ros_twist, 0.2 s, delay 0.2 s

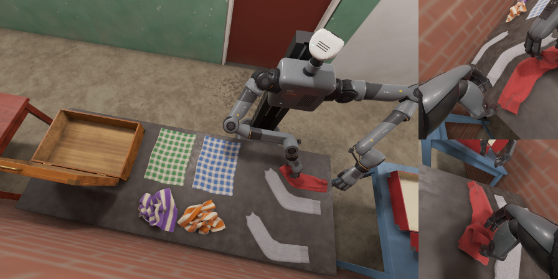R 432 83 813, -2 -1 -100, 71 70 -2, 44, tips 15 16 123, 26 76 126, 6 77 125, -15 77 121. L 482 310 900, 0 0 -100, -87 48 0, 40, tips 17 -18 123, 26 -75 124, 6 -75 124, -15 -75 121. Base. Camera 830 -405 1999, -39 -4 -92, -16 99 3

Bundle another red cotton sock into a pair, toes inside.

right_twist: {linear: {x: -0.003, y: -0.002, z: -0.002}, angular: {x: 0.01, y: 0.00, z: -0.01}}
right_gripper: {position: 0.045}
right_thumb: {thumb_x: 0.000, thumb_y: 0.000, thumb_z: 0.000}
right_index: {index_x: 0.000, index_y: 0.000, index_z: 0.000}
right_middle: {middle_x: 0.000, middle_y: 0.000, middle_z: 0.000}
right_ring: {ring_x: 0.000, ring_y: 0.000, ring_z: 0.000}
left_twist: {linear: {x: 0.000, y: 0.000, z: 0.000}, angular: {x: 0.00, y: 0.00, z: 0.00}}
left_gripper: {position: 0.040}
left_thumb: {thumb_x: 0.000, thumb_y: 0.000, thumb_z: 0.000}
left_index: {index_x: 0.000, index_y: 0.000, index_z: 0.000}
left_middle: {middle_x: 0.000, middle_y: 0.000, middle_z: 0.000}
left_ring: {ring_x: 0.000, ring_y: 0.000, ring_z: 0.000}
cmd_vel: {linear: {x: 0.000, y: 0.000}, angular: {z: 0.00}}
